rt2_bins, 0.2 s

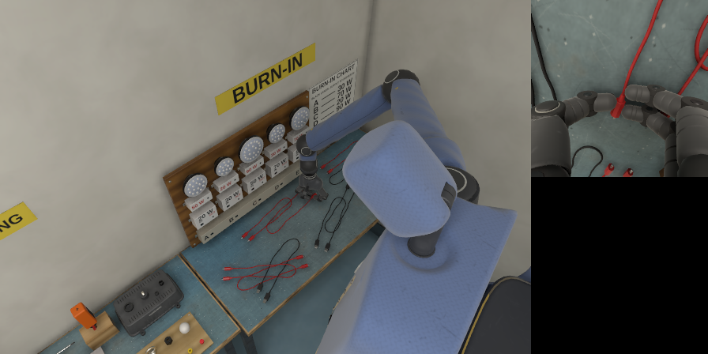R 642 -589 2, -1 -12 -99, 98 18 -3, 8, tips 0 -15 158, 15 16 158, -15 14 160. Base. Camera 8 395 1424, 47 -50 -73, -78 -61 -8

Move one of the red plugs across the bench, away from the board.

0 126 128 132 128 128 128 255 128 128 128 128 128 128 128 128 128 128 128 128
